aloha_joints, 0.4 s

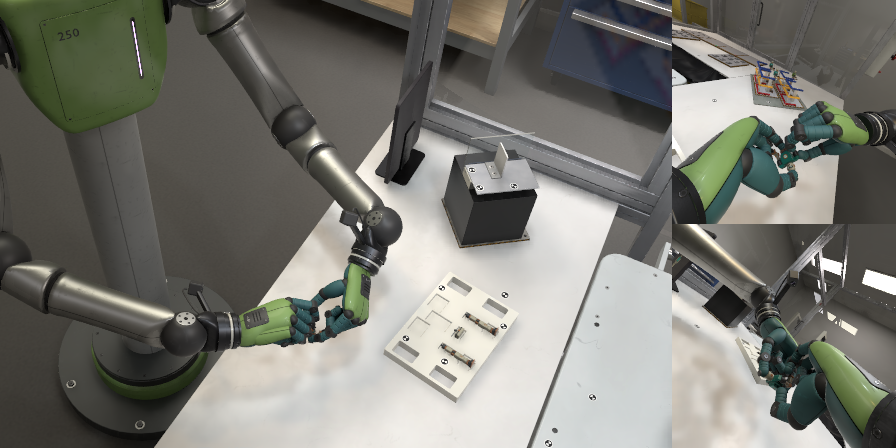R joints 47 14 -57 64 118 -31 -84, 637 96 101, 30 60 -74, 19 73 66, 12, tips 18 28 106, 18 66 107, 6 45 68, -10 41 60, -22 40 54. L joints 32 17 -13 69 78 -65 1, 630 108 98, -21 -81 -55, -97 26 -1, 20, tips 15 -23 124, 14 -71 125, 6 -45 63, -10 -43 56, -22 -42 51. Camera 1221 -334 1241, -51 41 -76, 57 82 6
[0.557, 0.297, -0.222, 1.204, 1.359, -1.139, 0.018, 0.21, 0.015, -0.023, 0.124, 0.014, -0.071, 0.125, 0.006, -0.045, 0.063, -0.010, -0.043, 0.056, -0.022, -0.042, 0.051, 0.813, 0.247, -0.986, 1.114, 2.068, -0.549, -1.468, 0.12, 0.018, 0.028, 0.106, 0.018, 0.066, 0.107, 0.006, 0.045, 0.068, -0.010, 0.041, 0.060, -0.022, 0.040, 0.054]

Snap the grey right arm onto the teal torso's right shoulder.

[0.557, 0.297, -0.222, 1.203, 1.359, -1.139, 0.017, 0.05, 0.016, -0.039, 0.120, 0.017, -0.054, 0.121, 0.006, -0.045, 0.063, -0.011, -0.043, 0.056, -0.022, -0.042, 0.051, 0.815, 0.270, -0.990, 1.145, 2.063, -0.546, -1.445, 0.12, 0.017, 0.028, 0.107, 0.017, 0.066, 0.107, 0.006, 0.044, 0.073, -0.010, 0.041, 0.064, -0.022, 0.040, 0.058]
